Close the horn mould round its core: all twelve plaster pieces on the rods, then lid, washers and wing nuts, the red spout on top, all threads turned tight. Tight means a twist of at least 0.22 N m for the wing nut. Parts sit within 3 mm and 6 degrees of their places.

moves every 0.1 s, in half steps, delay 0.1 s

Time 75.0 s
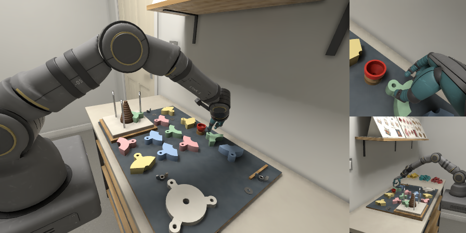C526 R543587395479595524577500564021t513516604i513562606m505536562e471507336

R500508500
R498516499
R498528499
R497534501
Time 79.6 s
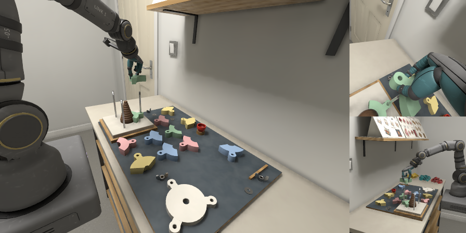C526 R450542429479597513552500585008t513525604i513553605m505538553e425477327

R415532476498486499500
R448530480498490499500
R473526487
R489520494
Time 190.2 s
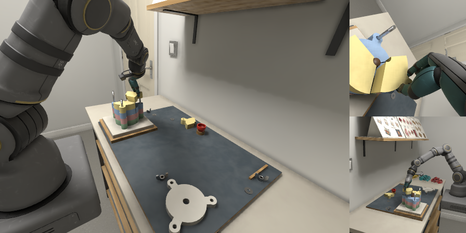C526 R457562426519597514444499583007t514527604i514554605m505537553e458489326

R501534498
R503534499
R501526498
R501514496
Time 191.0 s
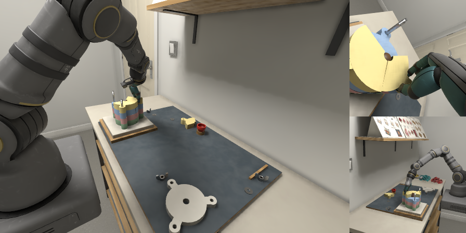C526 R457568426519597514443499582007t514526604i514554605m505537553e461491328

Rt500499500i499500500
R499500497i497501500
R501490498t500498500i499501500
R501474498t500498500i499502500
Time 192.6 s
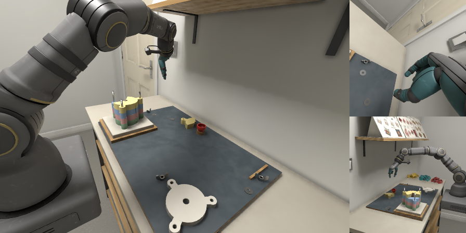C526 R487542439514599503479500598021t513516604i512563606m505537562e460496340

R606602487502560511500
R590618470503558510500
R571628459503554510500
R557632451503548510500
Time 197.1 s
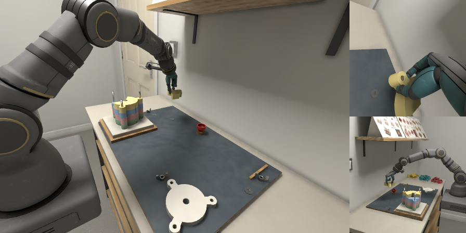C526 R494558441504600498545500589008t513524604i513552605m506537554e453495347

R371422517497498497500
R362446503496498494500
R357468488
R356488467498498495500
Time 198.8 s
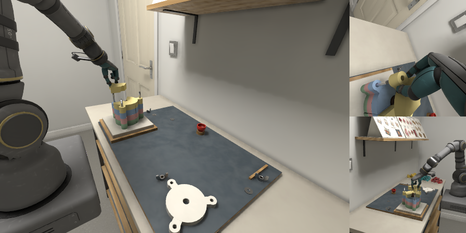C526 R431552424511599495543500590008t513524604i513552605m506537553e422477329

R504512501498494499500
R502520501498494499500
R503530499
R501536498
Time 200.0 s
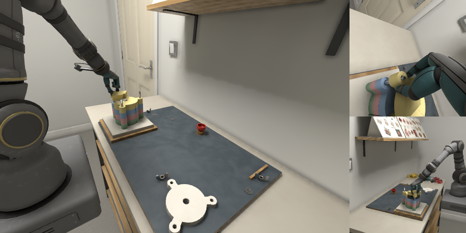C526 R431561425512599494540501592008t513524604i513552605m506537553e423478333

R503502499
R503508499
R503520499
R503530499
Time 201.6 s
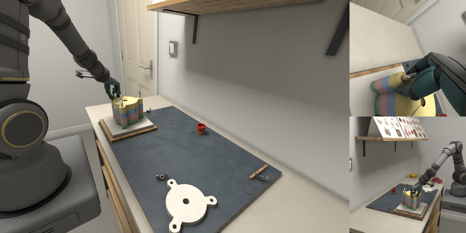C526 R431568425512599494544500590008t512524604i513552605m506538552e423480337

R503500499t502516495i503484494
R503502499t499500500i500499500
R503500499t500499500i500501500
R503496499t500499500i500501500
R503486499t500499500i500502500
R503474499t500498500i500502500
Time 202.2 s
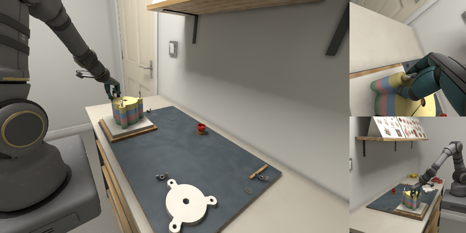C526 R431568425512599494544500590012t512522605i513555605m506538552e423480337

R505456498502504501500t500492500i500508500m500499504
R510438497502510501500t501487500i500513500m500498506
R523424496502522501500t501487500i500514500m500499507
R538420491499536502500t500492500m500500505
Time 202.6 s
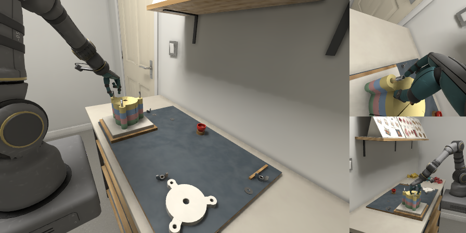C526 R432559425511599494547500588025t513513605i513565606m506536557e423478333

R554426486499552502500m500501504
R567436481501562503500
R576448473502570501500
R583458467502574501500
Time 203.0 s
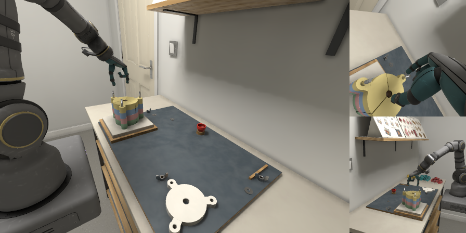C526 R442546422507599492574500568035t513507605i513571605m506537562e423478330

R588470461502574501500
R591480451504574501500
R593492441503574499500
R595504431503574499500
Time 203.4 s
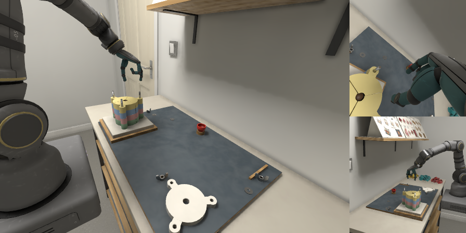C526 R457541414502600492597500526035t513507605i513571605m506537562e424478332

R596516421503574499500
R598524411503572499500
R598532400503572499500
R594538393503572499500
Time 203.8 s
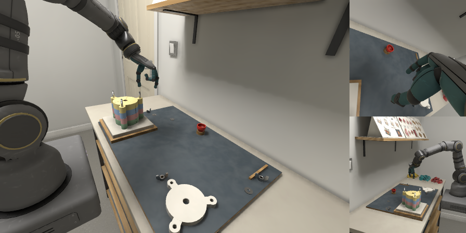C526 R473544402499600493599500485035t513507605i513571605m506537562e427478332

R590546387503572499500
R585552383503572499500
R582560381501572498500
R575564381501570498500
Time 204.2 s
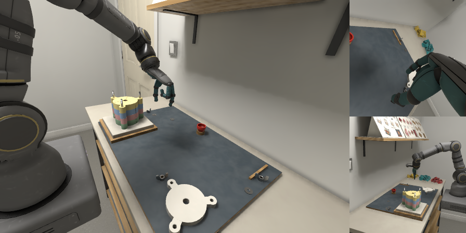C526 R491553378497600497578501437035t513507605i513571605m506537562e431479332

R570568379501568496500
R561572378501568496500
R551576376501568496500
R543580375501568498500
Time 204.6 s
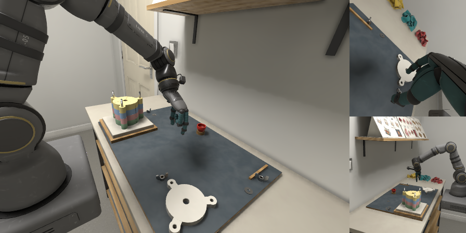C526 R504566356498600499543500410035t513507605i513571605m506537562e438481334

R534582378499568497500
R525582383499566497500e562534504
R517576404500554496500
R511568425501542496500
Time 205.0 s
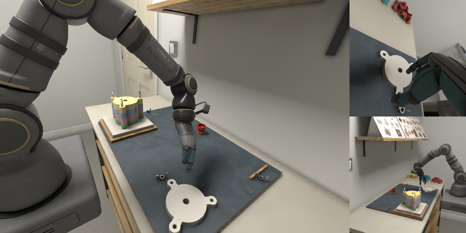C526 R510582334499600500500500400035t513507605i513571605m506537562e448486336

R506550455501526498500
R503532475500514500500
R501514492
hold
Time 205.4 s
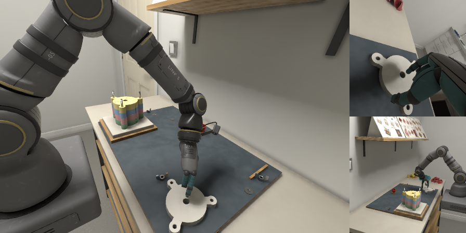C526 R511590326500600500484500401035t513507605i513571605m506537562e456491337

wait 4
R500500500
hold
hold
R500504500
R501510503
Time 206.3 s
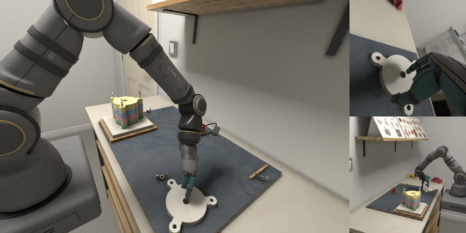C526 R511591326500600500485500401035t513507605i513571605m506537562e456492337

R501520503
R501528503
R500528500
R500522500
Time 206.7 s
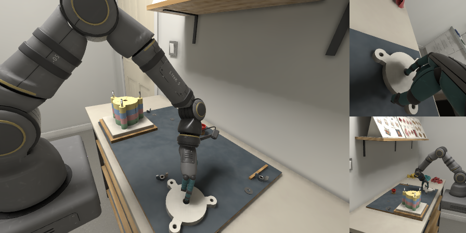C526 R511595326500600500485500401035t513507605i513571605m506537562e457493338

R501512498
hold
hold
R500500500
hold
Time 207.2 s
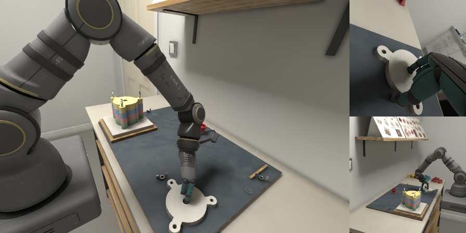C526 R511597326500600500485500401035t513507605i513571605m506537562e459495339

Rt500503500i500498500
R501502498t500505500i500496500
R501504498t500505500i500496500
Rt500504500i500501500
Rt500504500
R502500501t500504500
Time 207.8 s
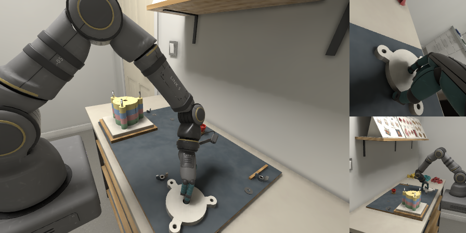C526 R511598326500600500485500401029t513512605i513569605m506537562e459495339

Rt500504500
Rt500504500
Rt500504500
Rt500503499i500496500
R500498500t501511498i501487499m500500499
R500488500t502520495i502479497m500500497
R499474502t502522494i502478496
R500446506498496499500t502523493i502476495m500500497
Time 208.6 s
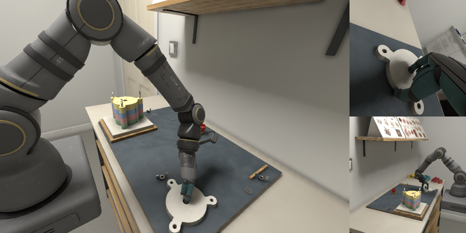C526 R511597326500600500485500401023t513518604i513569605m506537561e459495339

R499418513498490499500m500500497
R498386523500484500500
R497366531500480500500m500500497
R496356539500476500500
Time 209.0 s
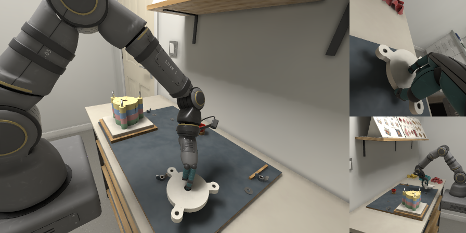C526 R510584329500600500490500401022t513518604i513569605m506537557e452488336

R494358549500470500500
R489372562499462502500m500500498
R485388580497454501500
R479416601497444501500
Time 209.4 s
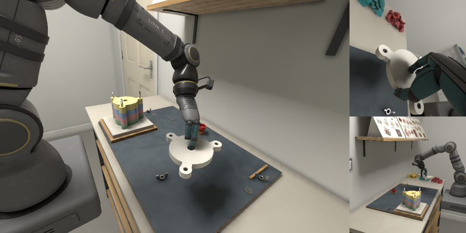C526 R509558337500600501509501400022t513518604i513569605m506537554e440481329

R472442618500436500500
R462470629500430500500
R453486634500428500500
R444496637500426500500
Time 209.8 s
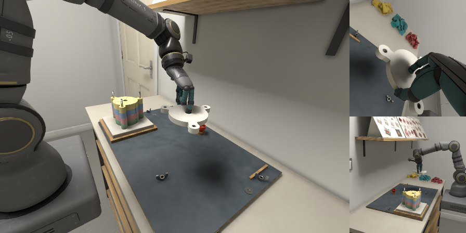C526 R504546358500600500546500411022t513518604i513569605m506537553e434479328

R438498635500426500500
R427500631500426500500
R421500624502426501500
R414498613502426501500
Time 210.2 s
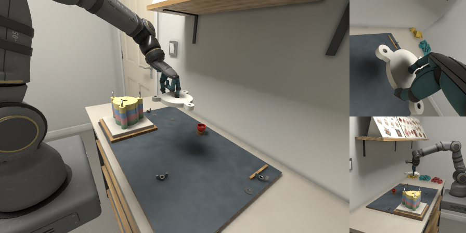C526 R492545383500600499582499443022t513518604i513569605m506537553e431479331

R412498603502426501500
R408498589500426500500
R406500578500426500500t501522494m500501499
R406502561502428501500
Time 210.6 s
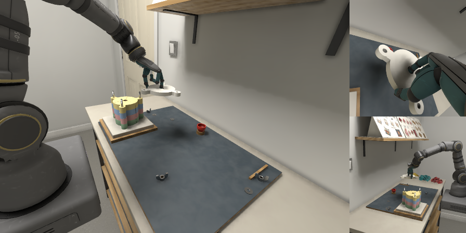C526 R478546401500600500598500481022t513518604i513569605m506537553e427478332

R407504548502428501500
R410508530502426501500
R413512516500426500500
R420518502500428500500
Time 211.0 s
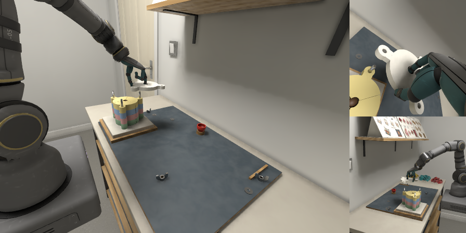C526 R458547414500600500594500534023t513518604i513568605m506538552e424477327

R426522491499434502500
R440524488501446503500
R456524487501458503500
R476518491502474501500
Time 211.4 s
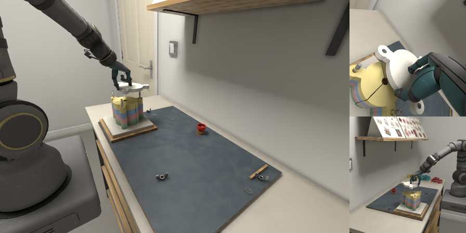C526 R444551413500600500571500570023t513518604i513568605m506538552e420476320

R489512494
R499506497500496500500
hold
hold
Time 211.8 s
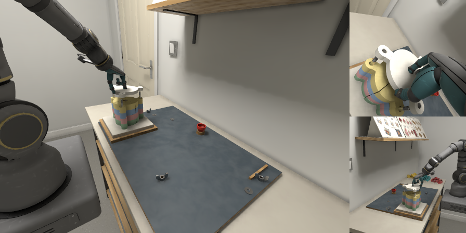C526 R440554412500600500563500578023t513518604i513568605m506538552e420476318

hold
hold
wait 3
R501498498503500499500
R501500496
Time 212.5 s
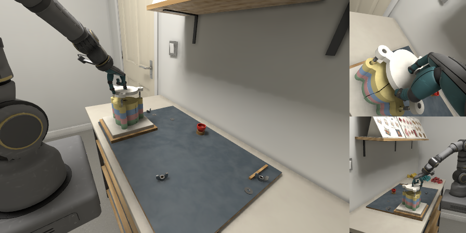C526 R440554412500600500562500578023t513518604i513568605m506538552e420476318

R498502495503500497500
R498502495
R497502497503502497500
R499502497
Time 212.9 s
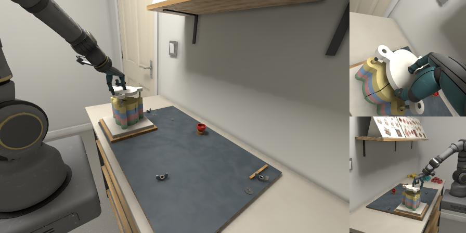C526 R439555412501600501562498578023t513518604i513568605m506538552e419476318

hold
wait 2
R503498499
R503502499
R503506499
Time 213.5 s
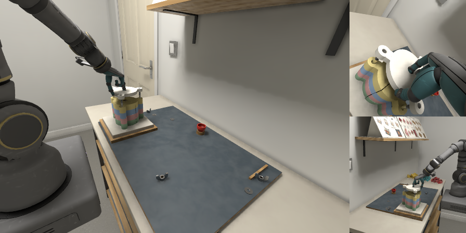C526 R439555411502600502563497578023t513518604i513568605m506538552e419476318

R503510499
R501508498
R501506498
hold
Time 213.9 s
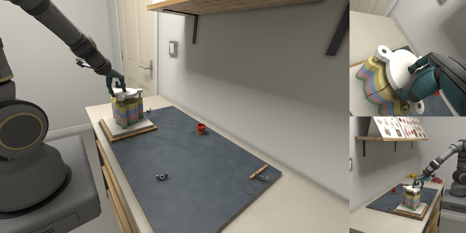C526 R439557411502600502563497578023t513518604i513568605m506538552e419476318

hold
hold
R503504499
R503512499
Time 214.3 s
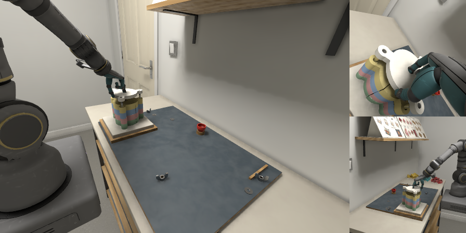C526 R439558411502600502563497578023t513518604i513568605m506538552e419476319

R503522499
R503528499
R503526499
R503520499
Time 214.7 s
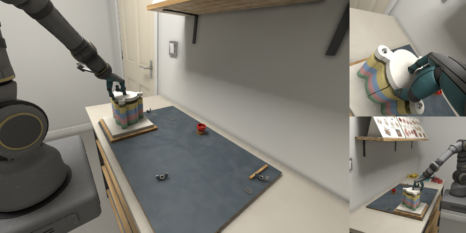C526 R439561411502600502563497578023t512518604i513568605m506538552e420476321

hold
R501502498
hold
hold
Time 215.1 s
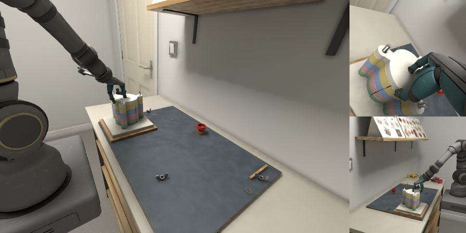C526 R439564411502600502563497578023t512518604i513568605m506538552e421476322

R503502499t501517496i502482497
Rt500506499i500494500
R503500499t500499500i500501500
R503496499t500499500i500501500
R503488499t500498500i500501500
R502478501t500498500i500502500
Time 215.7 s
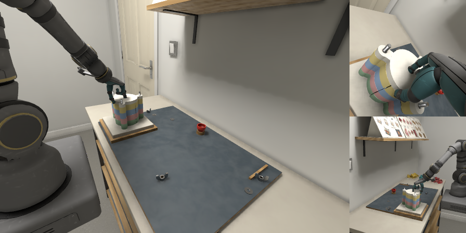C526 R439564411502600502563497578026t512516604i512571605m506538552e421476322

R502464501t500493500i500505500m500500501
R503456499t500491500m500499505
R503458499i500502500
R503466499i500498500m500500505
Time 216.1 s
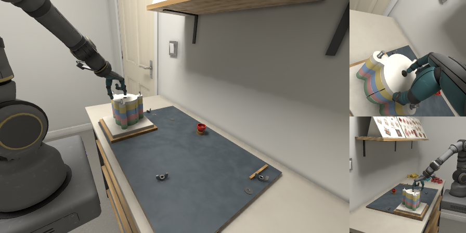C526 R439558411502600502563497578035t512509605i512575605m506537555e420476319

Ri500496500m500500505
hold
R503498499m500499503
hold
hold
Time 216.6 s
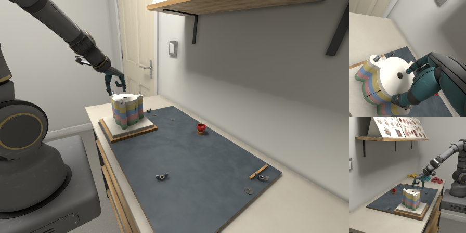C526 R439555411502600502563497578035t512506604i512572605m506537562e419476317

hold
Rt500499500i500503500
Rt500493500i500508500
Rt500487500i500514499
Rt501485499i501514498
hold
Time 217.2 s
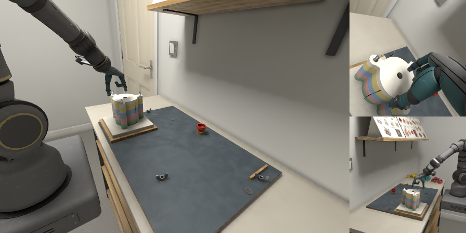C526 R439555411502600502563497578050t512497605i512583605m506536562e419476317

Ri500504499
hold
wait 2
R511498511t500502501i500493502
R521498523t500507501i500487495
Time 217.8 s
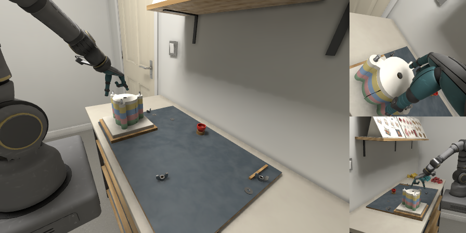C526 R439555411502600502563497578060t513490603i513589604m506536562e419476317

R545500540500504500500t500510498i500484490
R567500553500508500500t500511494i500488487
R596500562500514500500i501491491
R617502564500522500500i501492496
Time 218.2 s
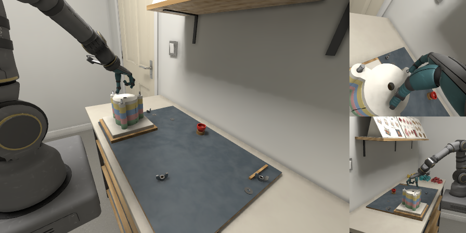C526 R448554419502600501565497576038t512503603i513570594m506536562e422476324

R631508554502532501500t501501490i500497499
R635518545502540501500t499502488i500497500
R630540536502544501500t500508491
R619562537499546502500t500507497i500499500
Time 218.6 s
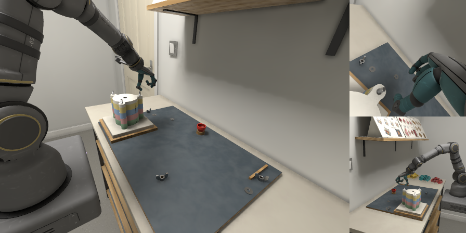C526 R471557429501600501580498561030t513507595i513564592m506536562e431481338

R604588535499546502500t500502501i501495499
R589606536500544500500t500497500i500499500
R575618533501540498500t500501498i500501500
R563620530503536499500
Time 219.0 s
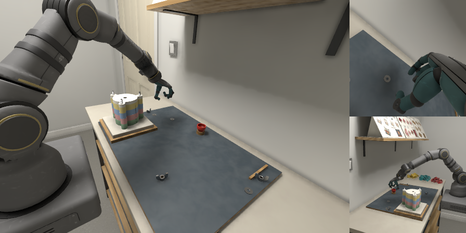C526 R490573436500600499593500536026t513510593i514561591m506536562e439494355

R552608522503530499500i500501500
R539590517503522499500t500503499
R522562509502514501500t501505499i501495499m500500499
R511538504t501502500i499500500m500500501
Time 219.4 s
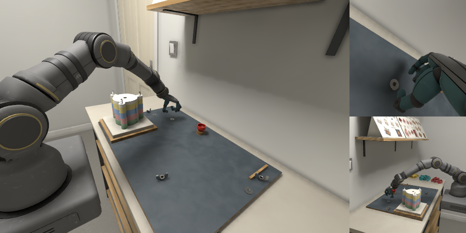C526 R498591440500600499598500519024t513513591i514563591m506536562e444512367

R504516500t500501500i499501500
R500504500501500498500i500502500
R500500500i500501500
hold
